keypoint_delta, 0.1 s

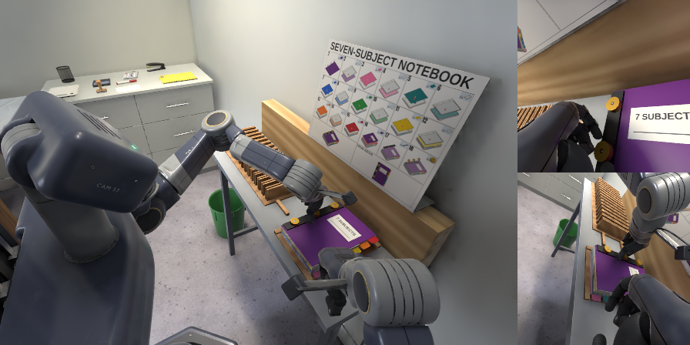R 127 479 264, 0 100 0, -1 0 100, 19, tips 17 24 106, 17 70 108, 6 44 74, -10 41 66, -21 39 60. L 158 548 532, 1 100 0, -46 0 -89, 19, tips 17 -23 107, 17 -70 107, 6 -43 74, -10 -40 66, -21 -39 60. Base. Camera 594, 0 60 80, 100 1 0

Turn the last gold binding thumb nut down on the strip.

R500500500500500504500500495t500500500i500500500m500500500l500500500 L500500500502501503498501495t501495500i501505500m499500499r500500500l500500500 B500500500
